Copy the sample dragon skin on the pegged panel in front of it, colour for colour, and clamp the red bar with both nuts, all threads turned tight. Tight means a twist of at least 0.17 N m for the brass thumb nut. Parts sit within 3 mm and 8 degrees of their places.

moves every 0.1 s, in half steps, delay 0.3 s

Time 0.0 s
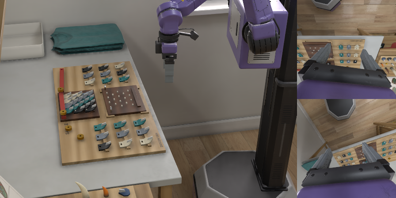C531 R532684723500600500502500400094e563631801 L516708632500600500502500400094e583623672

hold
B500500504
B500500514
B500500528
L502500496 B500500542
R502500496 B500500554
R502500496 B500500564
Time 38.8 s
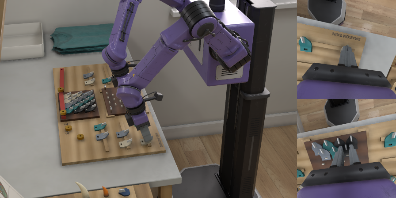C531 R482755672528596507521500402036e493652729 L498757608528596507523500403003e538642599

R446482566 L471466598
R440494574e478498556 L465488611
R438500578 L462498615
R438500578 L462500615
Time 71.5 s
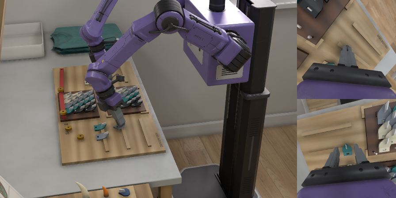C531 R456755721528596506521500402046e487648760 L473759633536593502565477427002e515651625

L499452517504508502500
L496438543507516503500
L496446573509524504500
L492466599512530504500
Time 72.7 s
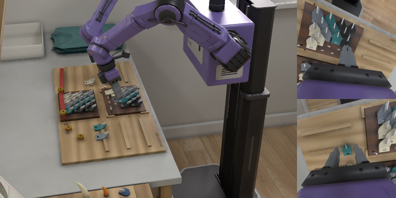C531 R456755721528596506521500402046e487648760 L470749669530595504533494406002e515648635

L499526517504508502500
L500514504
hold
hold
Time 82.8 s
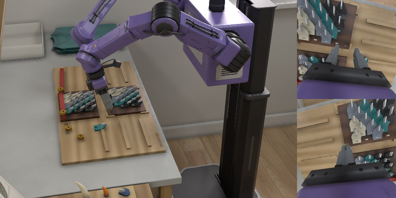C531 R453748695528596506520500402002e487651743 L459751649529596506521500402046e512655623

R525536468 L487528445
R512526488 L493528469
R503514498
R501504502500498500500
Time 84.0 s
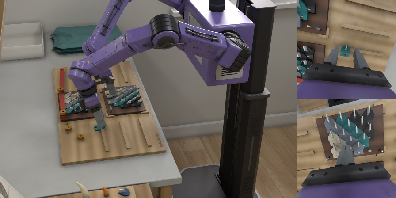C531 R463755682529596506521500402002e488654735 L455756631529596506520500402026e511661617

R500512500
R500510500 L501504502
hold
L502502499500500500497
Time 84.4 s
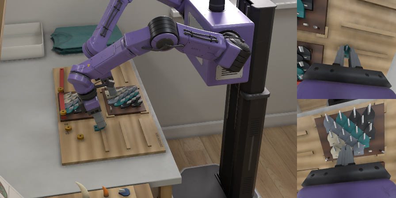C531 R463757682529595506521500402002e487655734 L455760631529596506521500402018e510663617

R500500500500502500515 L500500500500500500482
R500500500500502500514
L500500500
hold
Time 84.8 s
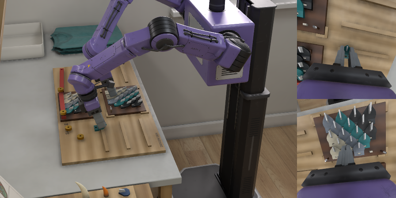C531 R463757682529596506521500402008e487656734 L455760631528596506521500402004e510663617

R500498500500500500505 L500498500
R500484500 L500486500
R497470502500498500529 L500474500
R486462511499490503500 L501462502
R473464521497482502500 L502458503
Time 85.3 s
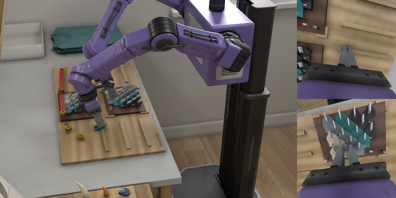C531 R463757682529595506521500402020e487655734 L455760631528596506521500402003e510662617

R458476531495474503500 L502460508
R449488536495470503500 L504464514
R446496538495468503500 L506470522
R446498538493466504500 L510474527
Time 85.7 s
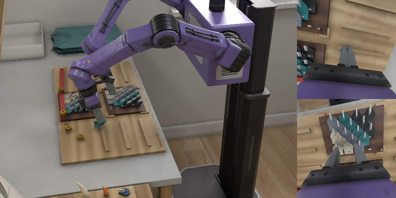C531 R460751684527596507527499404046e488653738 L456753631528596506521500402003e512658617

R446500538494462506500 L513480532
R444502539494460506500 L513488537e504488507
R443500537494460506500 L514494538
R443500537491458505500e482518532 L514498538
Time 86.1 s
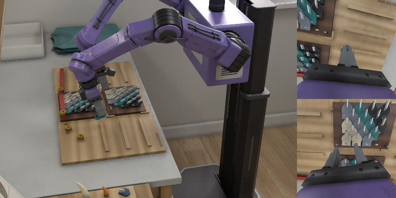C531 R450750691524597508546496411046e485655742 L457748635528596506521500402003e514655619

R445500536491458505500e481520535 L514500538
R445500536493456507500 L512500539
R445500536493456507500 L512500539
R445500536493456507500 L514500538
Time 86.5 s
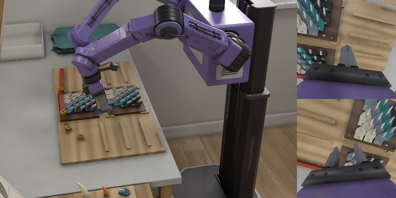C531 R439750698518598509569494428046e482658747 L459747642528596506521500402003e514653621

R445500536493456507500 L514500538
R445500536493456507500 L514498538
R445500536491456505500 L514498538
R446502535493458504500 L514500538
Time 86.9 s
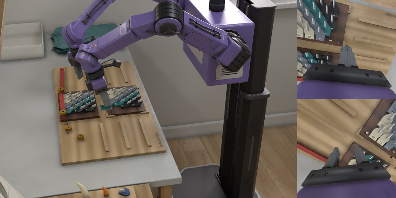C531 R431750704513599508585494447046e479662752 L461747648528596506521500402003e515651624

R445500536494458506500 L512502539
R445500533494460506500 L514504538
R445500536493462507500 L513508537
R446504535493462504500 L512514535
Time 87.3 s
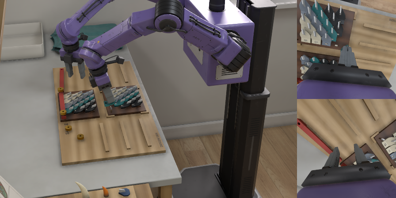C531 R420751711507600506597495475046e477666757 L464747656528596506521500402003e515650627

R448510534493464504500 L509522530500502500500
R451520530493468504500 L507528524
R461530521494470506500 L507532515
R476534515496474505500 L504530507
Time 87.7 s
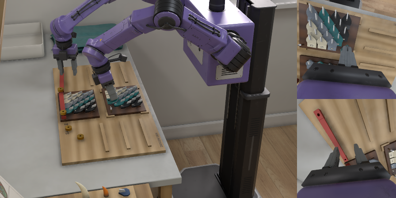C531 R411751717503600503600497496046e476671759 L466749661528596506521500402003e514650630

R490524506498482504500 L502520503
R497512502
hold
hold
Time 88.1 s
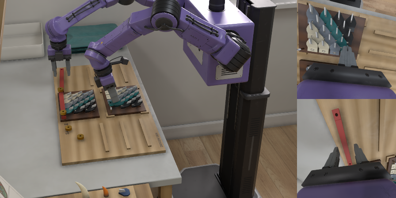C531 R405756721501600501599499514046e474676760 L467754664529596506521500402003e512652631

hold
R498510501500502500484 L500502500
R497520502500502500476 L502504499
R498524501 L502508499
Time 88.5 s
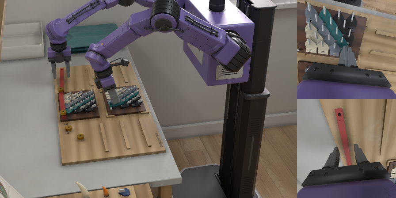C531 R405757721500600500599500516046e474677761 L467755664529596506520500402003e512652632

R498520501 L500510500
R500512500 L500512500
L500510500
L502508499
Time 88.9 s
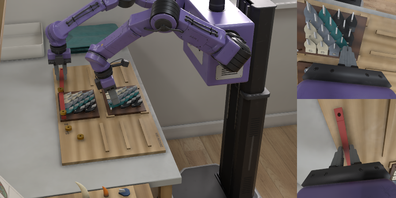C531 R404761721500600500599500515022e474679760 L467756664528596506521500402003e512653632

hold
hold
R500500500500500500478 L501502502500500500514
hold
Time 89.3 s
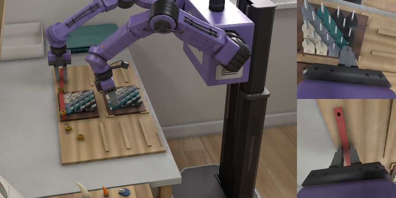C531 R404761721500600500599500515022e474679760 L467757664528596506520500402003e511654632

hold
L500500500
R500498500 L500498500500500500506
R500492500e501500506 L500484500
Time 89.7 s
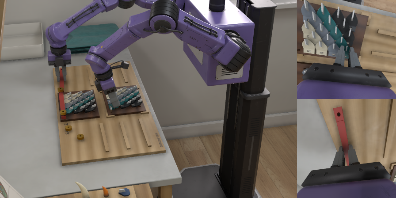C531 R404761721500600500599500515017e474679760 L467758664528596506520500402016e511654632

R500482500e502494508 L499470498500500500524
R501468502e504486510 L491462482499500503500
R502458499e504480507 L481464465
R505448497 L470476448499500506500
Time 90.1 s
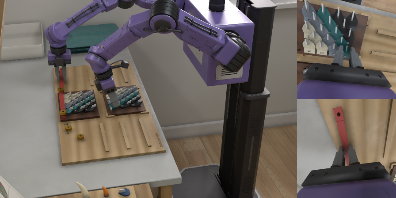C531 R404759721500600500599500515017e474679760 L467754664528596506520500402046e512653632

R512446488 L465488439498500508500e504502469
R536454471500498500500 L463498436499500510500
R561468451 L464500438499500510500
R581482434 L464500438497500511500
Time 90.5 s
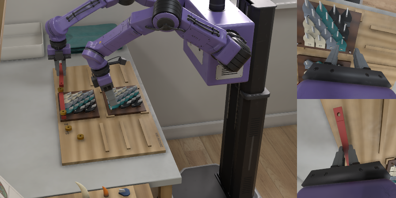C531 R405752721500600500599500515017e475674762 L462751656525597505520500402046e514651628

R589492427499498498500 L462500439497500511500
R591498426 L461500437497500511500
R589502427501496497500 L460500435497498511500
R591502426e512472478 L463500436496500512500
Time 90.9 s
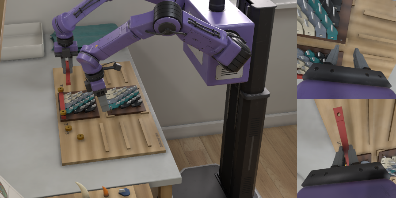C531 R417747710499600500599501516017e478665762 L456751645519598504520500402046e514652623

R591500426 L463500436496500512500
R591498426500498500500 L462500439497500511500
R589500427 L462500439497500511500
R589500427500498500500 L461502437497500511500
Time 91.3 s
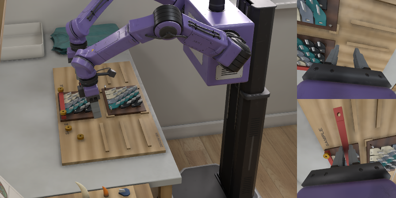C531 R433748697500600500598500518017e480660758 L449751634513599503521500402046e514654619

R590502428499498498500 L463504436497500511500
R581508434499496498500e513490459 L466516441497500511500
R569516444e508500463 L469526446497500511500
R544522464 L477536462498500508500
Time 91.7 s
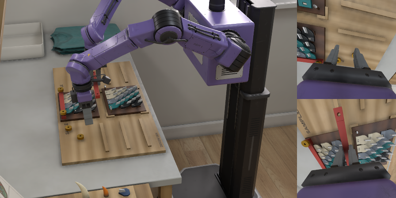C531 R449748684500600500598500519017e483655751 L442751623507600502521500402046e513658616

R522522482500498500500 L484538477497500507500
R509516495 L493528493499500506500
L497512499
hold
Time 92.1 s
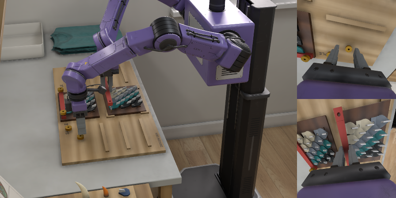C531 R458751676500600500598500520017e484655745 L438757615501600500521500402046e511663613

hold
hold
R499504498
R499508498 L500500500
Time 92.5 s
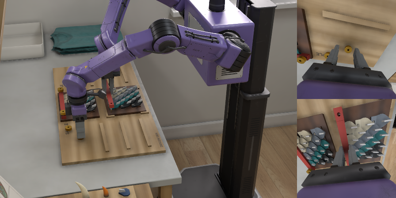C531 R458752676500600500598500521017e484656745 L437758615500600500520500402046e511663613

R499512498
R499514498
R500514500
R500512500
R500508500
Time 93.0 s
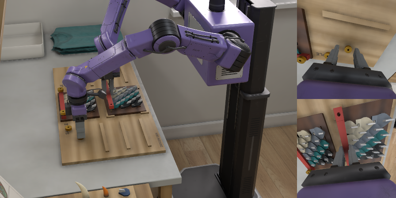C531 R458753676500600500598500521017e484657744 L437758615500600500521500402046e511663613

R500506500
hold
hold
hold
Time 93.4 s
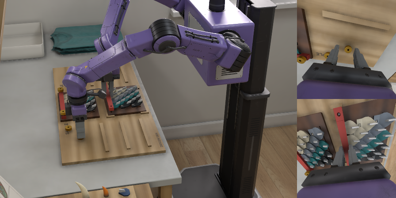C531 R458755676500600500598500521017e483657744 L437758615500600500521500402046e511663613

R499506503
R500504504
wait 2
R499502498
hold
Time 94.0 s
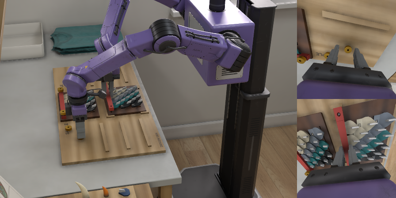C531 R458755676500600500598500521017e483657744 L438758615500600500521500402046e511663613

hold
hold
hold
R500506500 L501502494500500500504
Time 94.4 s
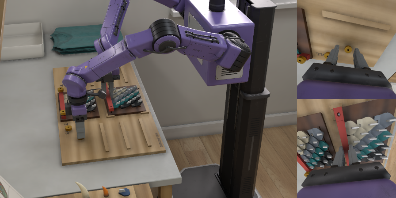C531 R458756676500600500598500521017e483657743 L437758615500600500521500402046e511663613

R501510502 L500506488500500500496
L500514488
R500504500 L500518493500500500494
L501520497
L500516500500500500497
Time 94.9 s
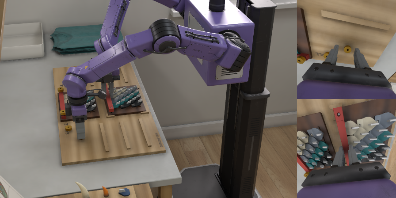C531 R458757676500600500598500521017e483658743 L437759614500600500521500402042e511664613

R500504500 L501512502
R500506500
R500506500 L500502500
hold
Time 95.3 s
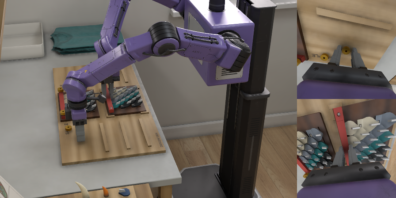C531 R458757676500600500598500521017e483658743 L437762613500600500521500402033e510666613

L500500500
R502500499500500500515 L500500500500500500467
R502500499500500500507
hold
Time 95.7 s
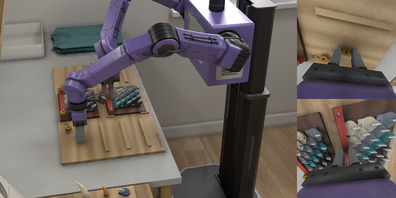C531 R458758676500600500598500521017e483658743 L437763613500600500521500402033e510666613

hold
R501500502 L500496500
R501486502 L500478500
R500470504500500500522 L500456504e513478494
R495456519 L506434525
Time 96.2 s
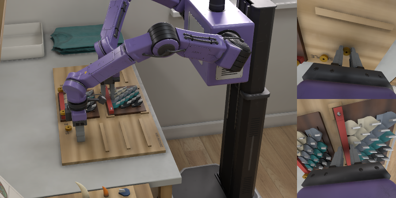C531 R458758676500600500598500521024e483658743 L437763613500600500521500402023e510666613

R492456540 L511428549
R488468561 L516446584
R485484575e499486567 L520472612
R483496579 L523492629
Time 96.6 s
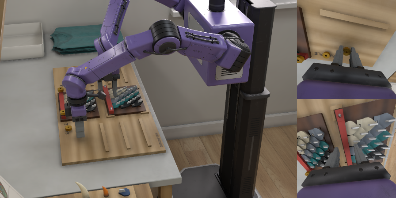C531 R458753678500600500598500521046e484655747 L438755615500600500521500402023e513660613

R482500581 L525498633
R484500580 L525500633
R484498580 L525500633e497486563
R484498580 L525500633e498490565
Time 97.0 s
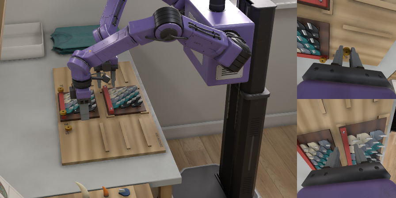C531 R455750691500600500598500521046e484652759 L441750635500600500521500402023e513653623

R484498580 L525500633e497494568
R484500580 L525500633e499498571
R484500580 L525500633e498502574
R484500580 L525500633e499508571
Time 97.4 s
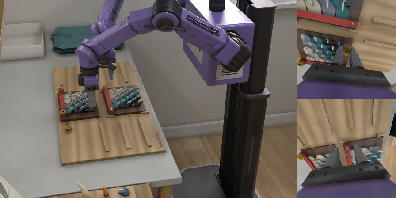C531 R451750707500600500598500521046e486651770 L446750661500600500521500402023e513651635

R484500580 L524500631e493516558
R484500580 L523506617e488526538
R484500578 L519510596e484532524
R487500567 L511516564e484532512
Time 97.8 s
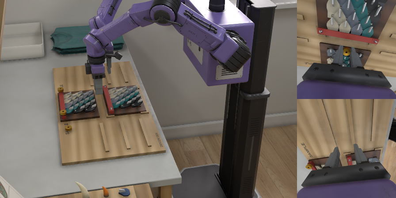C531 R449750719500600500598500521046e488652782 L450750682500600500521500402023e512652648

R489498551 L508520535e486526504
R494500532 L504516514e491516501
Le496506498
L500502500
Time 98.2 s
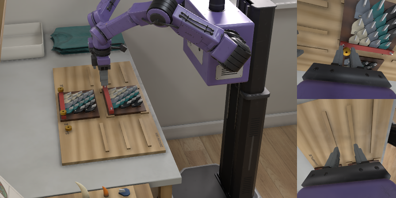C531 R446750732500600500598500521046e492654791 L453752698500600500521500402023e510657651

hold
hold
L500504500
L502508499e494508494
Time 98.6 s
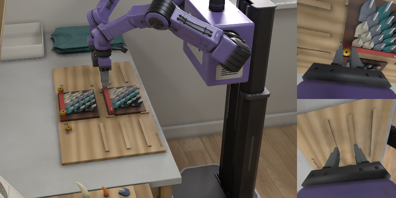C531 R445750735500600500598500521046e492654792 L453753699500600500521500402023e509658651

L502510499e492512491
L500510500e492512491
L500508500e494510494
R500498500 L500506500e495506496
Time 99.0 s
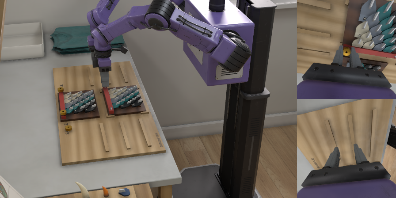C531 R445750735500600500598500521046e492654792 L453754699500600500521500402023e509659650

hold
hold
hold
L500502500500500500515
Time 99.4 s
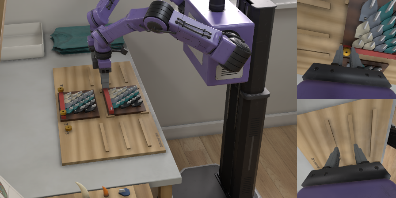C531 R446749735500600500598500521046e492654792 L453756699500600500521500402023e508661649

L500502500500500500512
hold
hold
L500496500
L502482499
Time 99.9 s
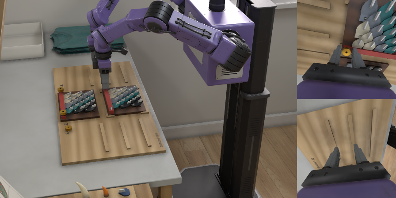C531 R445750735500600500598500521046e492654792 L453756699500600500521500402035e508661649

R501500497500500500496 L500470496500500500511
R504500483 L492468475
R508500467 L480474449
R510500454 L468486421
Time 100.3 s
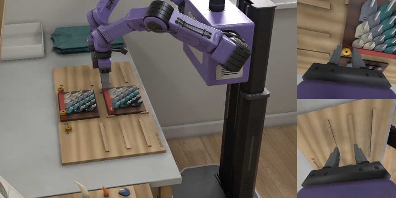C531 R445750735500600500598500521041e492654792 L453754699500600500521500402044e508659648

R509498450 L461494402
R510498452e487498471 L458500394e495510438
R511500453 L457500392e495514438
R511500453 L457500392e497516441
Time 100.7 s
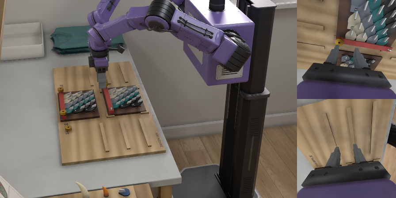C531 R447749727500600500598500521042e490653787 L448750685500600500521500402046e508658642

R510500452 L457500392e498518447
R510500452 L456500391e497520450
R510500452 L457500392e497524453
R510500452 L457500392
